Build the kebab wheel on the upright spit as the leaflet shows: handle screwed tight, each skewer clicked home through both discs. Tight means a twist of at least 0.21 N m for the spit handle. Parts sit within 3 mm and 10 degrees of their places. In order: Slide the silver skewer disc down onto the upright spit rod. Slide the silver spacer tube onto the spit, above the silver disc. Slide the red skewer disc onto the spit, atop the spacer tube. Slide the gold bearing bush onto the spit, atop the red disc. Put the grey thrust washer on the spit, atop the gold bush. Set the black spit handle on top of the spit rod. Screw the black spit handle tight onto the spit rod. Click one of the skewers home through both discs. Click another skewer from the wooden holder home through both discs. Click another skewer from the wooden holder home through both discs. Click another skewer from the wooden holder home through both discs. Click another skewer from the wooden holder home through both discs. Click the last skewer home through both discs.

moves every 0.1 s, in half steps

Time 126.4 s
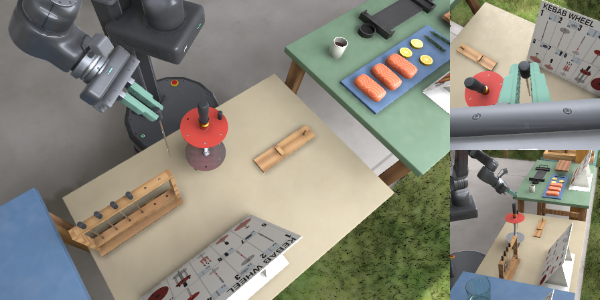C563 R472625338572566477470500405012e447556439

R543494535500462500500
R544496533500462500500
R543498535502462500500
R543498535502462498500
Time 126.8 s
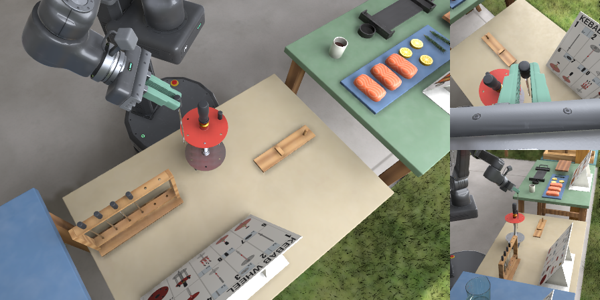C563 R482624345575566499499500400012e450559435

R543500535500464498500
R543502535500464500500
R543502537500462500500
R545504537500462500500
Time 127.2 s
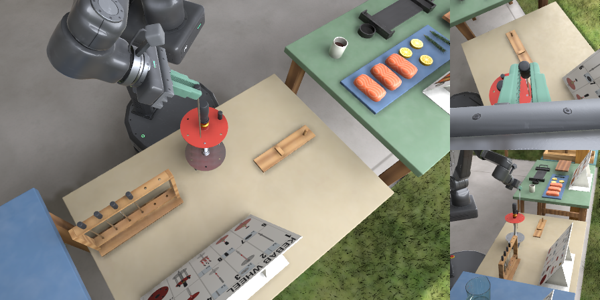C563 R491625352572566521527500404012e454561432

R545510537500462500500
R545516537500464500500
R541524535500468500500
R532530529500474500500
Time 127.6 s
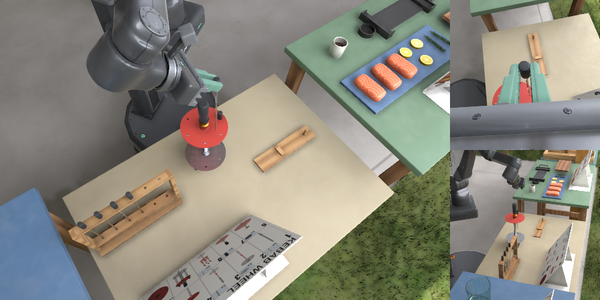C563 R501628360564566539552500415012e460564428

R518532517500484500500
R505530507500492500500
R499518504
hold
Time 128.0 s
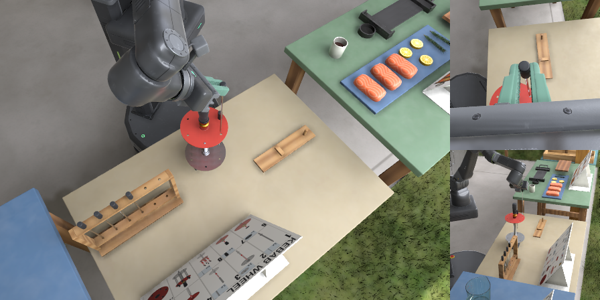C563 R503635362561566545559500419012e463566425

hold
hold
hold
R502502502
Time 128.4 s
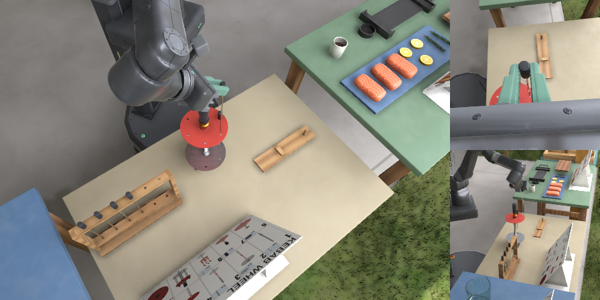C563 R503635362561566544559500419012e463566426

R502506502
R501512504
R499520504
R499528504
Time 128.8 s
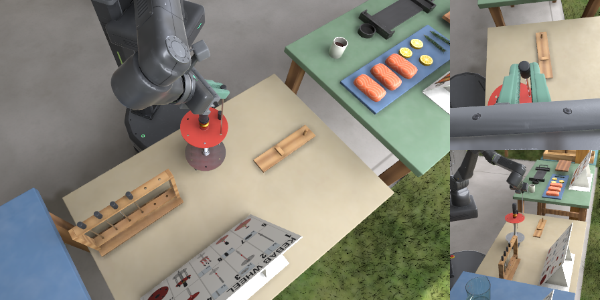C563 R504639362561566545559500419012e463567425

R500538502
R500558502
R500578502
R500588502
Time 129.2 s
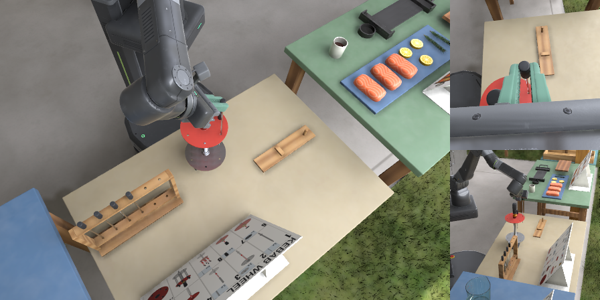C563 R504653362561566545559500419012e464570421

R497592504
R497590504
R500584502
R500570502
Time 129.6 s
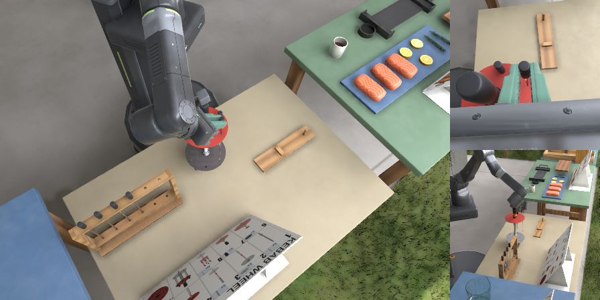C563 R504671362561566545559500419012e465578413

R500554502
R500538502
R500528502
R497526504
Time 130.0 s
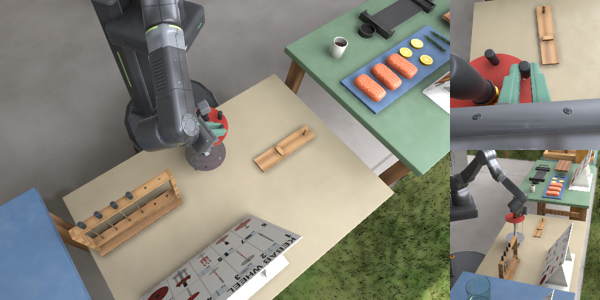C563 R504681362561566545559500419012e466582409

R497526504
R500524502
R500520502
R497512504500500500500
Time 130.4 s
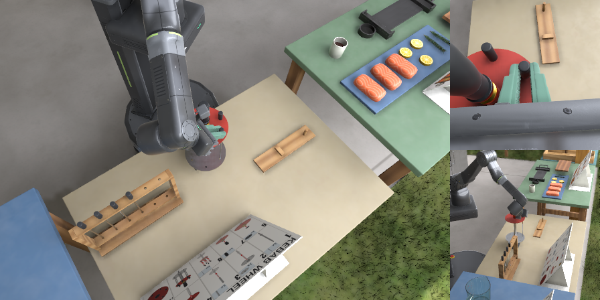C563 R504684362562565545559500419012e466585407

R498504502
R500498502
R499494504
R499492504
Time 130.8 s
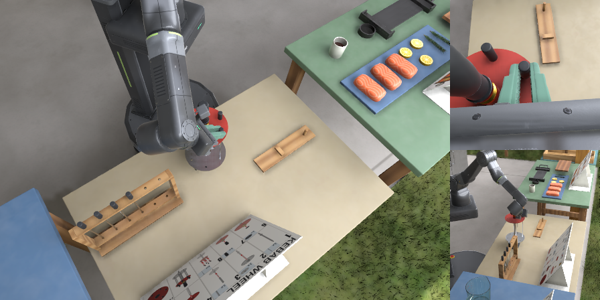C563 R504684362561565545559500419012e466585408

hold
R500492502
hold
R500492502500500500512
hold
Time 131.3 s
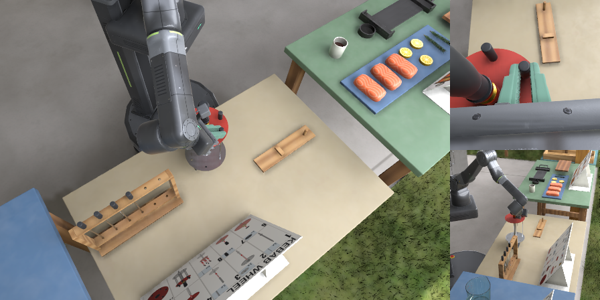C563 R504684362561566544559500419012e466584408

hold
hold
hold
hold
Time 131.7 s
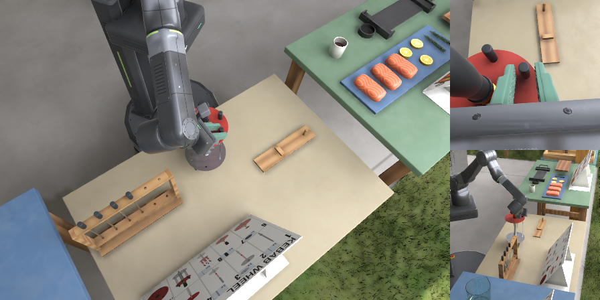C563 R504684362561566544559500419024e466584408

hold
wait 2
R487486494
R474472484500502500500
R462458472500514500500
